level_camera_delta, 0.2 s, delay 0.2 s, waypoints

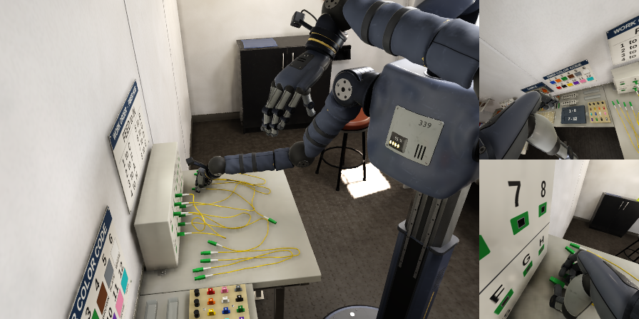R -222 881 1195, -43 90 -5, -10 0 99, 8, tips 18 31 106, 18 63 108, 6 44 74, -10 40 66, -21 39 59. L 88 316 658, 0 100 0, 84 0 54, 96, tips 15 12 123, 21 -106 124, 4 -106 125, -13 -107 122, -28 -104 102. Base. Camera 1787, -2 53 85, 100 5 0

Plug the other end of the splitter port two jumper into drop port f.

R500505492500500500501t500500500i500500500m500500500r500500500l500500500 L501500499 B500500500
